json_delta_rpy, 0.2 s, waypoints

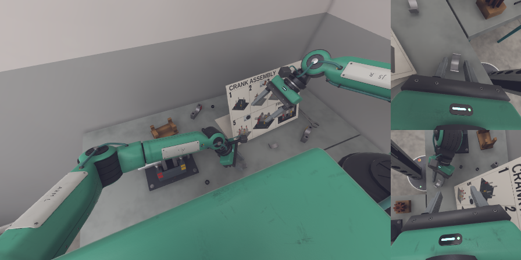R 408 -415 239, 7 57 -82, 99 8 14, 72. L 319 -326 25, -39 -54 -75, -81 59 0, 40. Base. Head -22 54. Camera 122 -32 683, 54 -22 -81, -37 -93 0

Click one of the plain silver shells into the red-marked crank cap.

{"right": {"position": {"x": 0.0, "y": 0.1, "z": 0.1}}, "left": {"position": {"x": -0.1, "y": -0.9, "z": -10.2}, "rotation": {"roll": 0.0, "pitch": -0.1, "yaw": -0.7}}, "head": {"pan": -0.1, "tilt": 0.0}}
